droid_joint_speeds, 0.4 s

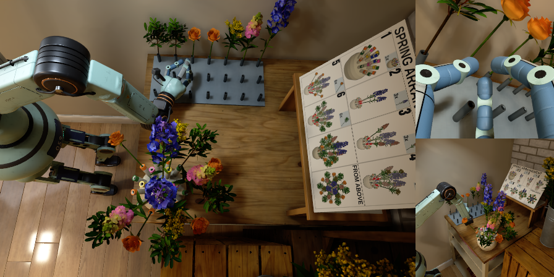R joints -2 44 106 -69 -79 102, 534 248 114, 37 93 -5, 93 -36 11, 16, tips 0 -16 146, 14 8 147, -14 8 146. Torso joints 204. Base. Camera 589 -324 955, 4 32 -95, 100 1 4

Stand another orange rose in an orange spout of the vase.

[-0.02, 0.56, -1.41, -0.65, -0.03, 1.19, 0.89, 0.000, 0.000, 0.000, 0.000, 0.000, 0.000, 0.000, 0.000, 0.000, 0.000, 0.000, 0.000, 0.000]
